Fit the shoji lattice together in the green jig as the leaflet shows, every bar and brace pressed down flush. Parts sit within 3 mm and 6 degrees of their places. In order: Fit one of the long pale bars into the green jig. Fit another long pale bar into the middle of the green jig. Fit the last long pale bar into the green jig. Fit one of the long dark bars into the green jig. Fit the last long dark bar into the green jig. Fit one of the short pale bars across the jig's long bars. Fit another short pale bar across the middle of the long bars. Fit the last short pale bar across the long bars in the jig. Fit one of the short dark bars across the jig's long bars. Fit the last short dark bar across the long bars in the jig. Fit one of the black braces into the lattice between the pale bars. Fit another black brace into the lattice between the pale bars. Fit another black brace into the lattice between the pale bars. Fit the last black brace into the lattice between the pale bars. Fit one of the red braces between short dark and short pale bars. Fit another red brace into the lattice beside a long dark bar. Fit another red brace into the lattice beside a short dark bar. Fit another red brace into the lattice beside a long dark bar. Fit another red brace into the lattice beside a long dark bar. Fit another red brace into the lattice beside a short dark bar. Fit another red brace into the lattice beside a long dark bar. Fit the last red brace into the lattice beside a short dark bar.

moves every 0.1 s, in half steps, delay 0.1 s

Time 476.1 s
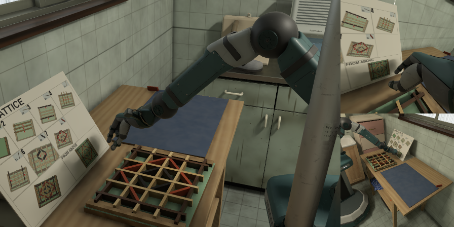C527 R456637484448584481457494590014t515526624i515567626m506543574e556540435

hold
hold
B502500499
B510500495
B521500491
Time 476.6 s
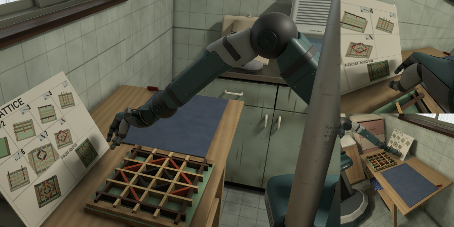C527 R457637486448584482458494591014t515526624i515567626m506543574e557540438

B532500491
B541500491
B549500486
B556500482
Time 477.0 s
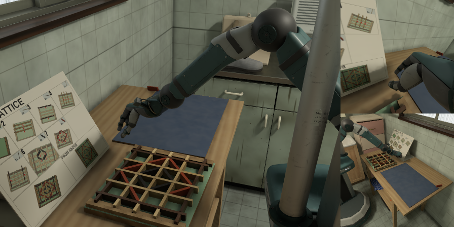C527 R464637509447583485463494593014t515526624i515567626m506543574e562540457

B562500478
R502500501 B566500475
B567500473
R502500501 B566500471
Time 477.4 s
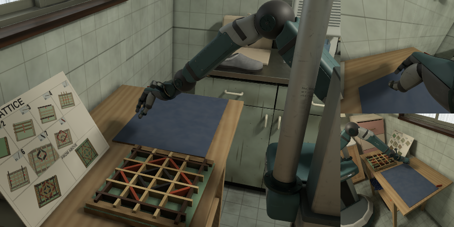C527 R478637547446583489470494595014t515526624i515567626m506543574e572540488

B564500471
B560500472
B555500474
B547500476
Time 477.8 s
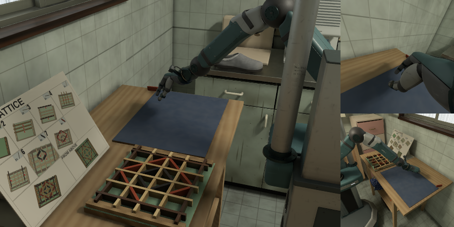C527 R495638584445583493478494597014t515526624i515567626m506543574e584540517

B538500481
B528500486
R500498497 B517501491
hold
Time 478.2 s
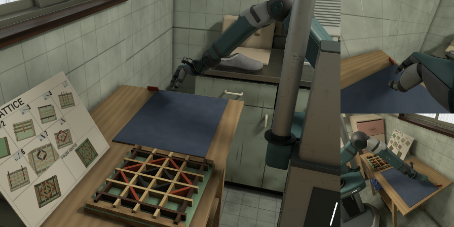C527 R507637604445583496483494598014t515526624i515567626m506543574e590540531

hold
hold
hold
hold
